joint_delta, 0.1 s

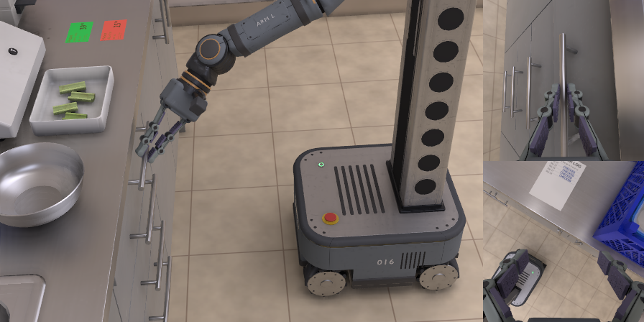R joints 5 15 111 26 -91 158, 518 -223 247, 38 21 -90, 50 -87 1, 106. L joints 7 14 57 -41 -28 -43, 556 449 43, 63 49 -61, 70 0 72, 12. Torso joints 872. Camera 351 1515 922, 2 -76 -65, -100 2 -6

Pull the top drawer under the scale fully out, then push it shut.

R499500502500499501500 L520498477496504501489
